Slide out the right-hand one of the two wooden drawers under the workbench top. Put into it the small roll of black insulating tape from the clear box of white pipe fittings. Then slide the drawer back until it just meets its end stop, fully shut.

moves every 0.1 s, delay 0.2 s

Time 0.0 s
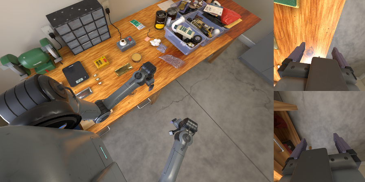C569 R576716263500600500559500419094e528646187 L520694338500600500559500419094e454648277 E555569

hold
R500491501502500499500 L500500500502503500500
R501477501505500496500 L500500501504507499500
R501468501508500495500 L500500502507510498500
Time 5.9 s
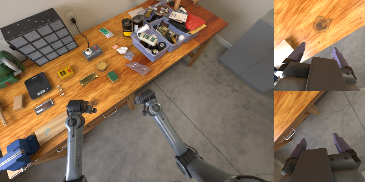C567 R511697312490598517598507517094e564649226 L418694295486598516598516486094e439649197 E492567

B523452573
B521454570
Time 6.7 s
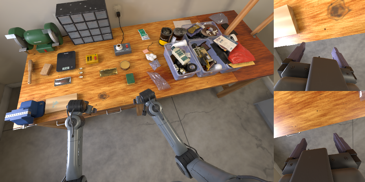C567 R511697313490598517598507517094e564649226 L418694296486598516598516486094e439649197 E492567

B511475538
B509479532
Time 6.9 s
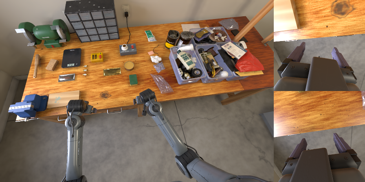C568 R511697312490598517598507517094e564649226 L418694295486598516598516486094e439649197 E492567

B507482525
B505486519
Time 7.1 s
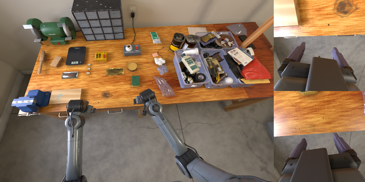C567 R511697313490598517598507517094e564649226 L418694295486598516598516486094e439649197 E492567

B504491514
B502495508
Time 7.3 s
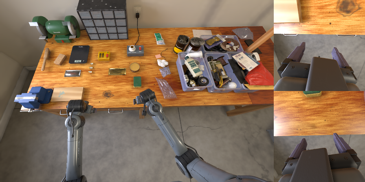C567 R511697313490598517598507517094e564649226 L418694296486598516598516486094e439649197 E492567

hold
hold
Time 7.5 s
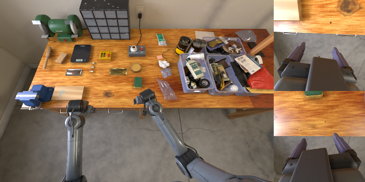C567 R511697313490598517598507517094e564649226 L418694295486598516598516486094e439649197 E492567

hold
hold
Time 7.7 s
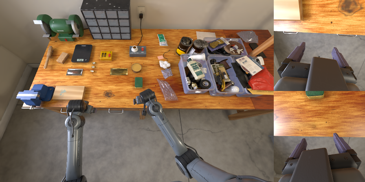C567 R511697313490598517598507517094e564649226 L418694296486598516598516486094e439649197 E492567

hold
R512492502501500500460 L505504498502504502460
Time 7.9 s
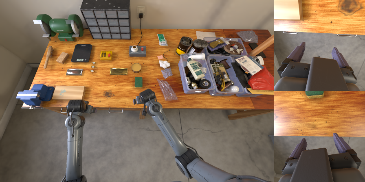C567 R511697313490598517598507517094e564649226 L418694295486598516598516486094e439649197 E492567

R524482504501500500460 L510508496504509505460
R535477504501500500460 L514512493505512506460
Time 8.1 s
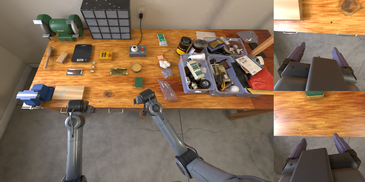C567 R511697313490598517598507517094e564649226 L418694295486598516598516486094e439649197 E492567

R539474505502500499500 L515513493507514507460
R542473506502500499460 L516513494507515508463
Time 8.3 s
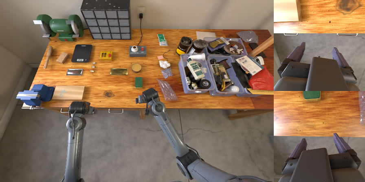C567 R516693314490598518598507517094e565649224 L420696295483597520596521480092e436649194 E492567

R543475507502500499474 L517513493507515508500
R544477508502501499500 L517513494507515507500
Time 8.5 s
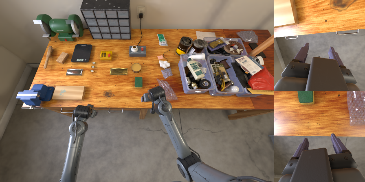C567 R525687315490598519598507517071e566649222 L423699293480594526592527471063e430647188 E492567

R545480507502501499500 L518514493507515507500
R547482507502500500500 L519513493507515507500
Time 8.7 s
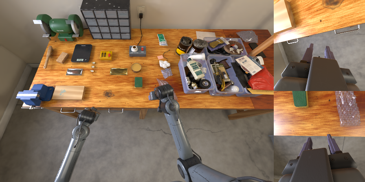C567 R535681317490597521598506518047e565649220 L427701292478591534586535463040e420644185 E492567

R547484508503500500500 L518513493506516507500
R548487508503501499500 L518514493506516507500
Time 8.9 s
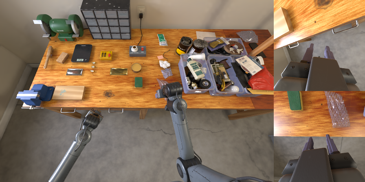C567 R545677318491597523598505517045e564649220 L431705291477588541579542455040e410640186 E492567

R550489508503501498500 L518514492507515508500
R550491508503500499500 L519513492507515508500
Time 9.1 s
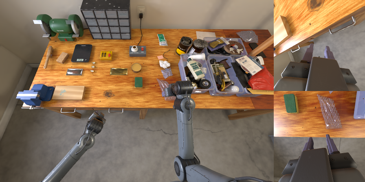C567 R555673320490596524598506517045e561649221 L435707289477585548571548448040e403636189 E492567

R549494508503500499500 L518512493507515508500
R549495508503501499500 L518512493507515507500
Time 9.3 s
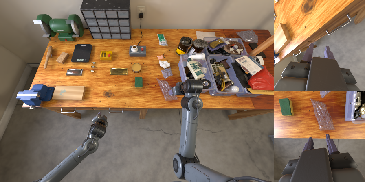C567 R566671322491596527598504517045e559649223 L439710288478581555561555443040e400634192 E492567

R550495508503501499500 L519513492506515507500
R550495508503500499500 L519513493507515508500
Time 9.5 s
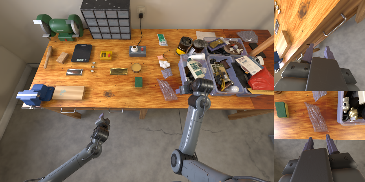C567 R577669324491595529598504517045e557648226 L443713286480576561550562440040e400634194 E492567

R550495508503500499500 L520513493507515508500
R550495508503501499500 L520513492507515507500
